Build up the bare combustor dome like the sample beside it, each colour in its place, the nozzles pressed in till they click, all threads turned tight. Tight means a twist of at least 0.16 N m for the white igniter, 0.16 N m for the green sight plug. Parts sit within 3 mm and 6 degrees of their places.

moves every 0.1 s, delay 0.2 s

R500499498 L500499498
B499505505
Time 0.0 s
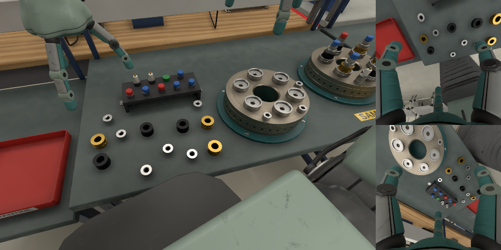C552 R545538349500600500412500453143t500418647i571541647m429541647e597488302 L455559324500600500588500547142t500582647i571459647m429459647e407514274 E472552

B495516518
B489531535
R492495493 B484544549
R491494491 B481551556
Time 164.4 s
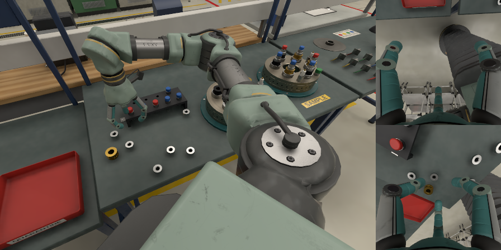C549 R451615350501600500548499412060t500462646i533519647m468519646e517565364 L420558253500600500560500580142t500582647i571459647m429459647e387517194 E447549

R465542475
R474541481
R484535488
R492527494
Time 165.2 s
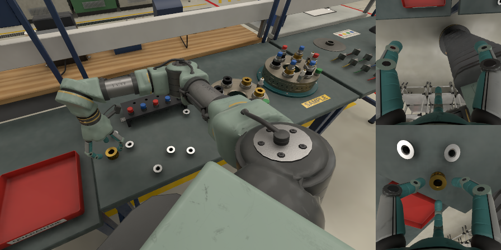C549 R434637338500600500547500412060t500462646i533519647m468519646e502578357 L420558253500600500560500580142t500582647i571459647m429459647e387517194 E447549

hold
hold
R501506501t500504500i495497499m504498500
R501512502
R501516501t500504500m504498500
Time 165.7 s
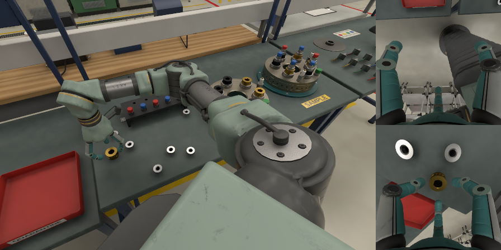C549 R434638338500600500548500412060t500462646i533519647m468519646e502579357 L420558253500600500560500580142t500582647i571459647m429459647e387517194 E447549

R501515500t500504500i496498500m504498500
R501511499t500504500i496498500m504498500
R501507499t500504500m504498500
Rt500504500i496498500m504498500
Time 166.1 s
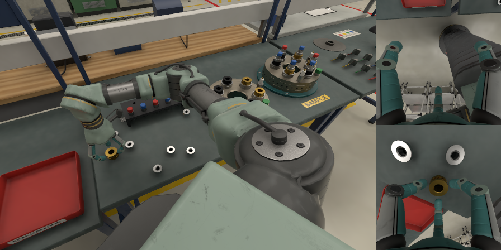C549 R434643339500600500548500412048t500468646i527516646m473516646e503582356 L420558253500600500560500580142t500582647i571459647m429459647e387517194 E447549

Rt500504500i496498500m504497500
Rt500504500i496498500
Rt500499500i501500500m504497500
Rt500505498i493496497m507496497
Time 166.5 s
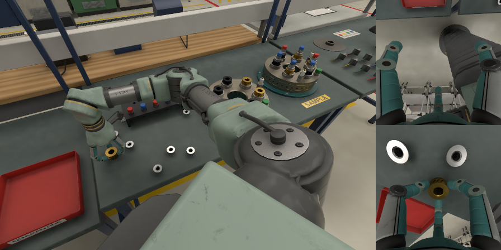C549 R434644339500600500548500412039t500472647i524514647m477514647e503582356 L420558253500600500560500580142t500582647i571459647m429459647e387517194 E447549

Rt500511496i486491494m513492494
Rt500512496i485491494m513493494
hold
R502494500
R503485500
R511472504501499500500
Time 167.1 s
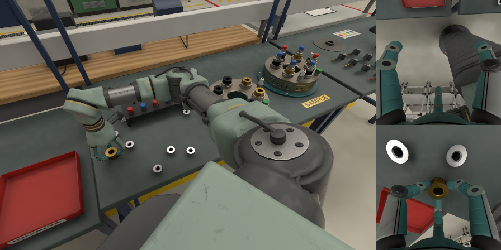C549 R434644339500600500548500412037t500473646i523513646m478513646e503582356 L420558253500600500560500580142t500582647i571459647m429459647e387517194 E447549

R523461509
R537456515501498500500t500512496i485491494m513492494
R550457519500497500500t500513495i483490492m515491492
R557462522500496500500t500515494i481489491m517490491
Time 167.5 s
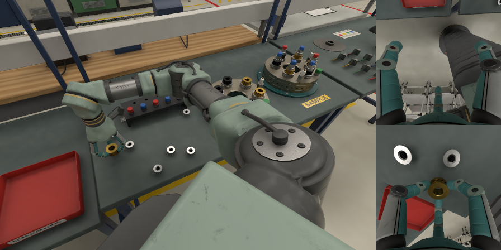C549 R439636341500600501548500412037t500473646i523513646m478513646e509576360 L420558253500600500560500580142t500582647i571459647m429459647e387517194 E447549

R562468524500495500500t500516493i480488490m518489490
R563473525500495500500m518490491
R565476525500495500500
R565478525500496500500
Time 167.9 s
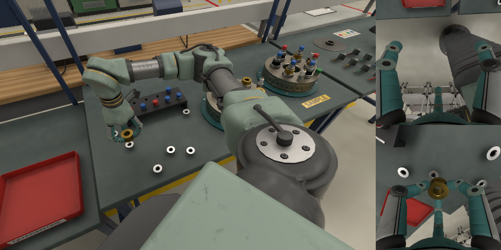C549 R457624348500600501552501415036t500474646i523513646m479512646e528568365 L420558253500600500560500580142t500582647i571459647m429459647e387517194 E447549

R566480525500496499500
R566483526500496499500
R566485526500495499500
R566486526500495500500
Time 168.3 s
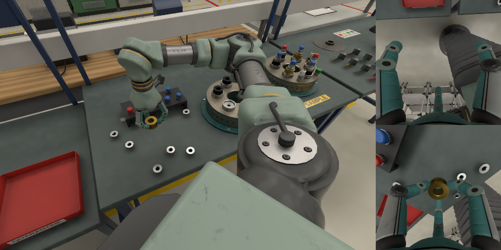C549 R478618357499600501556501417036t500474646i523514646m479513646e551562364 L420558253500600500560500580142t500582647i571459647m429459647e386517194 E447549

R566487526500495500500
R567488526500496500500
R567490526500496500500
R567492526500496500500
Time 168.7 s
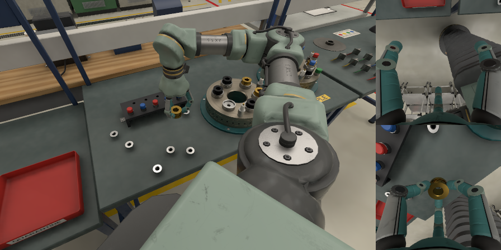C549 R499614366499600500561501421036t500474646i523514646m479513646e572557358 L420558253500600500560500580142t500582647i571459647m429459647e386517194 E447549

R567495526500495499500
R567497525500495499500
R567500526501495499500
R564504524501496500500
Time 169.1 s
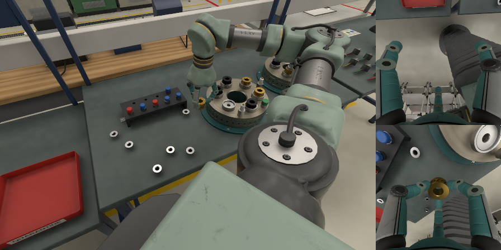C549 R521612376499600500565500424036t500474646i523514646m479513646e589553348 L420558253500600500560500580142t500582647i571459647m429459647e386517194 E447549

R558509522501497500500
R546513517
R530515511
R515513505
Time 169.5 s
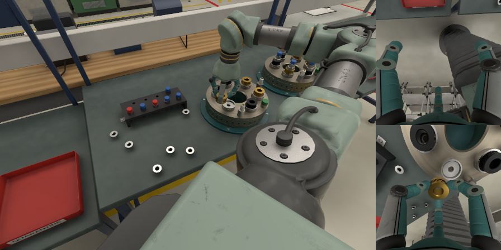C549 R541614384499600500568501427036t500474646i523514646m479513646e598550340 L419558253500600500560500580142t500582647i571459647m429459647e386517194 E447549

R506508501
hold
hold
hold
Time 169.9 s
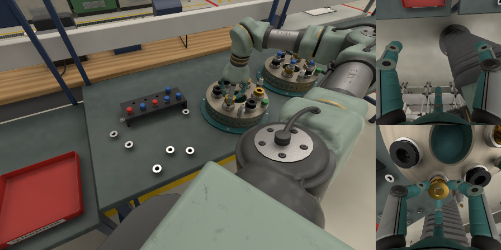C549 R547619386500600500568501427036t500474646i523514646m479513646e599550339 L419558253500600500560500580142t500582647i571459647m429459647e386517194 E447549

R500498498
R499499497
R499500496
R499502496t500515494i481487490
R499503497
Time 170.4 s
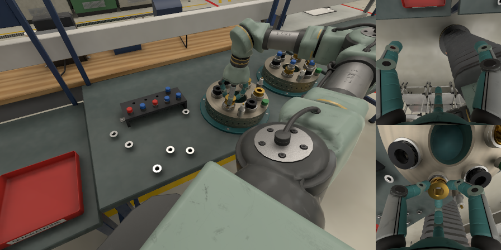C549 R547619386500600501568501427036t500474646i523514646m479513646e599550339 L419558253500600500560500580142t500582647i571459647m429459647e386517194 E447549

R500503498
R500503498500499500500
R500503499
R500503499
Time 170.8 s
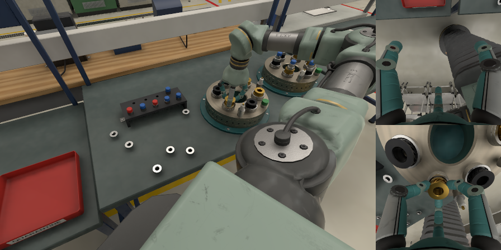C549 R547621386500600501568501427036t500474646i523513646m479513646e599550339 L419558253500600500560500580142t500582647i571459647m429459647e386517194 E447549

hold
R500500498
hold
hold
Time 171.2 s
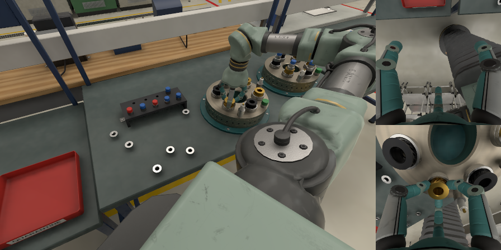C549 R547622386500600500569500428036t500474646i523513646m479513646e599550339 L419558253500600500560500580142t500582647i571459647m429459647e386517194 E447549

hold
R501499498t500512496i485490493m513492494
R501500499t500504498i495497498m504497498
R501499499t500499500i501500500m499500500
R500498499t500498500i502501500m498501500
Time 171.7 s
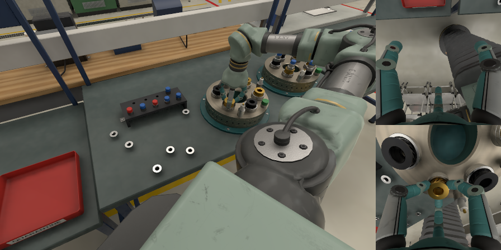C549 R546623386500600500569501428036t500473646i523513646m479513646e599550339 L419558253500600500560500580142t500582647i571459647m429459647e386517194 E447549

R500495499t500497500i503502500m498502500
R500492498t500496500i503502500m497502500
R500487498t500496500i503502500m495503500e499502501
R498483498500501500500e498502502
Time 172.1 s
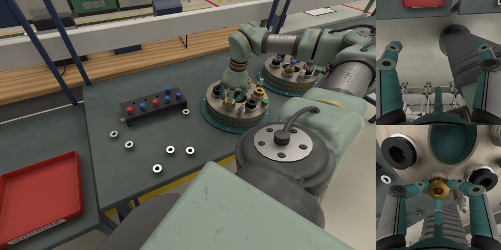C549 R547622386500600500569501428043t500470646i526515646m476514646e599550339 L419558253500600500560500580142t500582647i571459647m429459647e386517194 E447549

R493482500500504500500e495503505
R488484501500508500500e491503509
R480489502499514500500
R473493504500519500500
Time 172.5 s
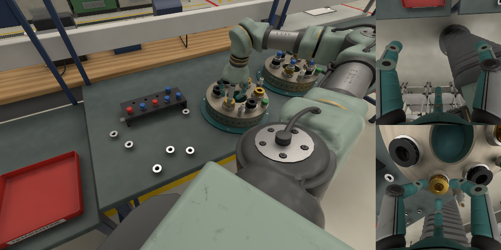C549 R545617386500600500567500426050t500467646i528516646m472517646e598550340 L419557253500600500560500580142t500582647i571459647m429459647e386517194 E447549

R467498505500522500500
R465502505500523500500
R464505505500523500500
R465508505500524500500
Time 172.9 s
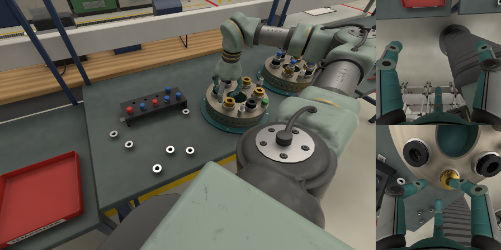C549 R537616388500600500551500414050t500467646i529516646m472517646e592552345 L419558253500600500560500580142t500582647i571459647m429459647e386517194 E447549

R465510505500524500500
R465512505500524500500
R466513505500523500500
R467515505500523500500
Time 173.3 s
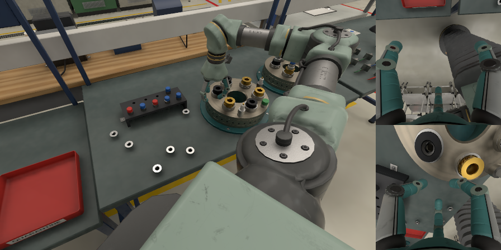C549 R525619390500600500526500403050t500467646i529516646m472517646e583555352 L419558253500600500560500580142t500582647i571459647m429459647e386517194 E447549

R468517505500523500500
R469518504500524500500
R471520504501524500500
R474521503501524500500e474508511
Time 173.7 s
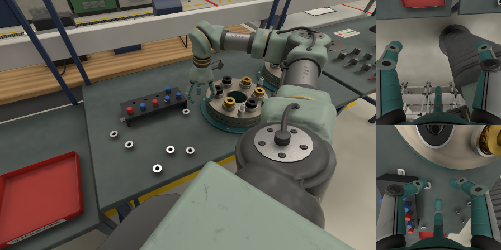C549 R514624392500600499499499400050t500467646i529516646m472517646e574559357 L420558253500600500560500580142t500582647i571459647m429459647e386517194 E447549

R478521502501523500500e476509509
R483519502500523500500
R488517501500520500500
R492515500500516500500
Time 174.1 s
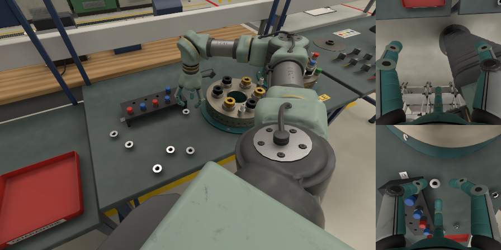C549 R506632393500600500473500404050t500467646i529516646m472517646e566562360 L420558253500600500560500580142t500582647i571459647m429459647e386517194 E447549

R496512499
R498509499
hold
R500501498500501500500
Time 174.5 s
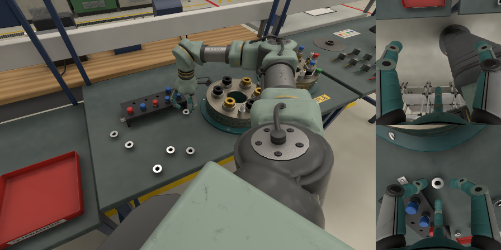C549 R503637394500600499457500410050t500467646i529516646m472517646e564565361 L420558253500600500560500580142t500582647i571459647m429459647e386517194 E447549

hold
hold
hold
R499505499t500503500i497498500m502498500
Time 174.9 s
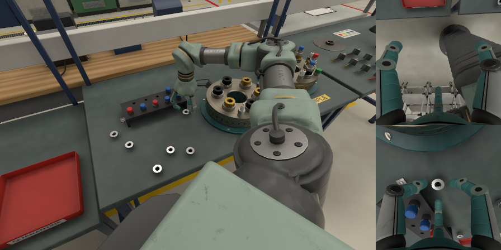C549 R503639394500600499456499410050t500467646i529516646m472517646e564565361 L420558253500600500560500580142t500582647i571459647m429459647e386517194 E447549

R499512499t500504500i496498500m503498500
R499516499t500504500i496498500
R500514499501500501500t500504500i496498500m503498500
R500510499t500504500i496498500m503498500
